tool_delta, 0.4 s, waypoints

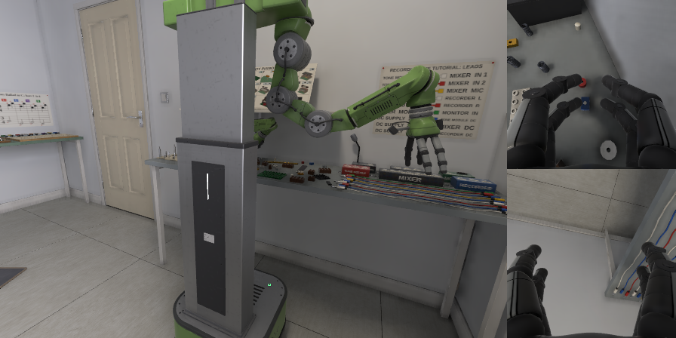R 534 155 712, 18 98 -10, 24 5 97, 126, tips 18 -74 147, 18 74 147, -18 74 147, -18 -74 147. L -20 259 1611, -50 70 51, 72 1 70, 25, tips 18 21 146, 18 -20 147, -18 -21 147, -18 21 147. Base. Camera 1107, 1 24 97, 100 -2 0

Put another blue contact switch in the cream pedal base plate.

R500500500500500500500i500500500m500500500r500500500 L494499506499491500499t500501500i500499500m500499500r500500500 B500499500
